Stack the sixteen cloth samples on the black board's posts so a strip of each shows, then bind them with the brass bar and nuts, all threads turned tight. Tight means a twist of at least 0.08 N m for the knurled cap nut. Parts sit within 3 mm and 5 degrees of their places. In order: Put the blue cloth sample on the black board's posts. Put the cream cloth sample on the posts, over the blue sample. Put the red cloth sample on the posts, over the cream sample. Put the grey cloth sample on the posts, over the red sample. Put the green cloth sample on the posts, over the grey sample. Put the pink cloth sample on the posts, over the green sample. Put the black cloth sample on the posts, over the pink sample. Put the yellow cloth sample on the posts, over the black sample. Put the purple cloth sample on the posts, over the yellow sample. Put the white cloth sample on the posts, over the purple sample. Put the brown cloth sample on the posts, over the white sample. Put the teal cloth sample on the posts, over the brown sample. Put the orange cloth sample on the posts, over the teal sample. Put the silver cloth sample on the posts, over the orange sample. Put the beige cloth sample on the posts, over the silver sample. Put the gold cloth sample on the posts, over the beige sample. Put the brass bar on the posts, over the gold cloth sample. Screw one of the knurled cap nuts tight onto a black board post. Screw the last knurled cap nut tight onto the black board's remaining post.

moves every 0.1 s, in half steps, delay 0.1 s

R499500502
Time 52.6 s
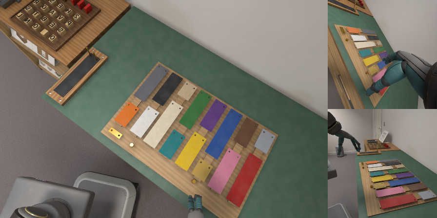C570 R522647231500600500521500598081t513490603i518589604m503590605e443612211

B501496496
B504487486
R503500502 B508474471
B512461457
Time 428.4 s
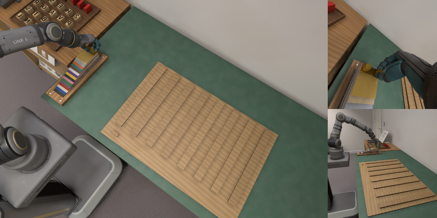C570 R431689388498600500588502548009t513529605i518549606m503551605e375609311

R506498501498630496500
R504498500498630496500
R504498500498630499500
R504498498498630499500
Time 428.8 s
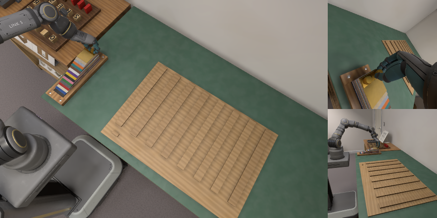C570 R432689389500600501596501472009t513528605i518549605m504550605e365623326

R504498498497630501500
R502500497497604501500
R502500497497562501500
hold
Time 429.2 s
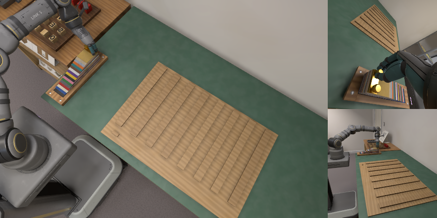C570 R432689389500600501554500416009t513528605i518549605m504550605e376639340

R502498497499506502500
hold
hold
R501498498500506500500t501506498i499497499m500498499
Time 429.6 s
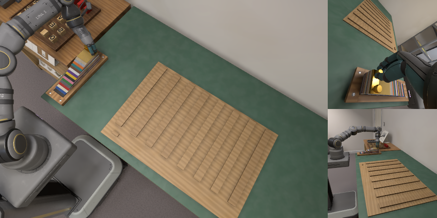C570 R432689389500600500549500413009t513528605i518549605m504550605e380642341

R501498498500504500500t500501500i500501500m500501500
R501498498500466500500t500499500
R500498500500420500500t500499500i500502500m500502500
R498498499500386500500t500498500i500502500m500502500
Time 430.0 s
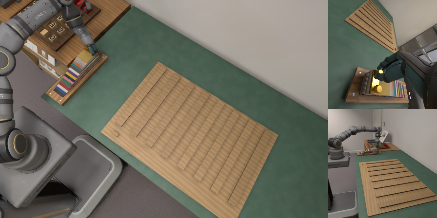C570 R432689389500600500556500417012t513526605i518550605m503552606e379641341

R498498499500372500500t500497500i500503500m500503500
R498498499500370500500t500495500i500505500m500505500
R498500499501368498500m500503500
R497500498501368498500t500498499
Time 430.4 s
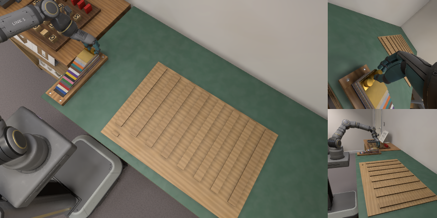C570 R432689389499600500597501478020t513523605i518554605m503556605e366626329

R497502498501368498500
R497502498500372500500
R498502499502376501500
R499498497502386501500
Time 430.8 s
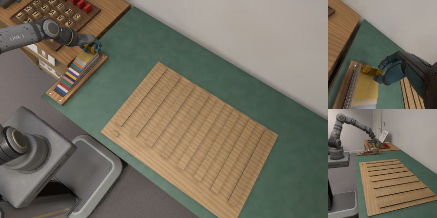C570 R431690388499600499585501553022t513522604i518556606m503556605e372611313

R502492497503398499500
R504492498503406499500
R503494499503404499500
R502494501502400501500
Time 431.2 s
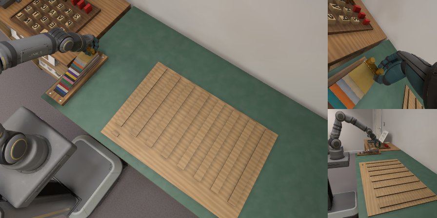C570 R431690388500600499538501593022t513522604i518556606m503556605e387606303

R502496501503392502500
R502496501503382502500
R503496499503374502500e570542546
R503496499502370504500
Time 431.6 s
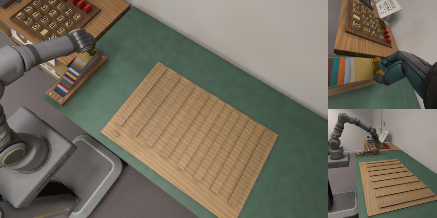C570 R431689388501600499473501596022t513522604i518556606m503556605e398609304

R503498499501368503500
R506500499501370503500
R506500499499370502500
R504502498499370502500
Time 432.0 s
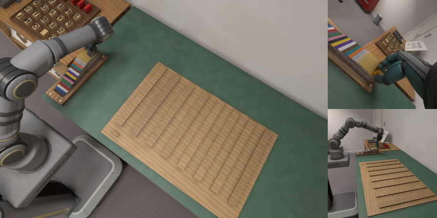C570 R431689388501600501413500548022t513522604i518556606m503555605e410620315

R502504497497394501500m500502500
R502504497499436502500m500502500
Rm500501500
R501500498500494500500
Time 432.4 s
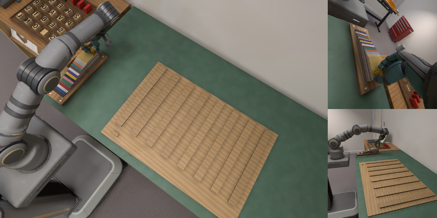C570 R432689387500600500400500494023t513522604i518556606m503557605e416636326

hold
hold
R501498498500494500500t500504500i499494500m500495500
R501498498500490500500
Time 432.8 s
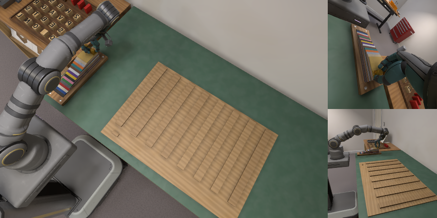C570 R432689387500600500400500492021t513522604i518555606m503556605e416637327

R501498498500490500500t500504500i500494500m500495500
Rt500504500i500494500m500495500
Ri500494500m500495500
R500500500500506500500t499501500i500498499m500495500
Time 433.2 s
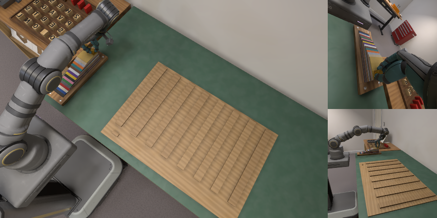C570 R432689387500600500401500488012t513526604i518549606m503551606e416638328

R500500500500544500500t500503499i500496498m500499499
R500500500500586500500t500507497i500494497m500499498
R500498500500616500500t501510497i499493498m500498498
R500498500500628500500t501510497e455398425
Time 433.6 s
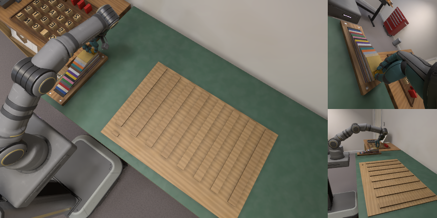C570 R432689388500600500402500518010t513527604i518548605m503550605e416632323

R500498500500630500500i499493498m500497499
R500498500500630500500
R500498500502630501500
R500498500500628500500
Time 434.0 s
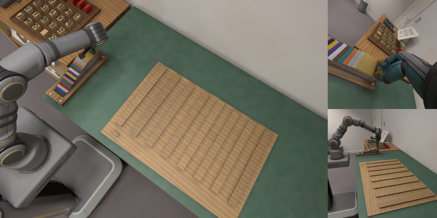C570 R431689388500600500452500588009t512527604i518547606m503550605e404613308

R502498501501622498500
R503500499498616499500
R503500499501608498500t503508498i499493497m501495498
R502500501501600498500
